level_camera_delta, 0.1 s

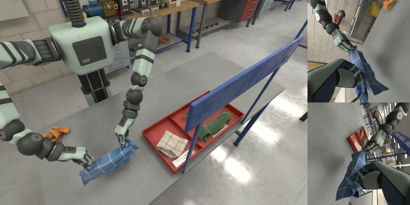R -277 606 247, 17 94 -29, 92 -4 40, 0, tips 13 41 103, 18 54 105, 3 53 106, -11 49 103. L -128 609 355, 18 94 -28, 68 9 72, 0, tips 13 -39 104, 17 -52 105, 3 -51 105, -11 -45 103. Base. Camera 770, -1 72 69, 100 1 0

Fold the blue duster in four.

R500500500500500500500t504523486i499487495m501490496r500499500 L500500500500500500500t504476486i500516494m501510496r500500500 B500500500
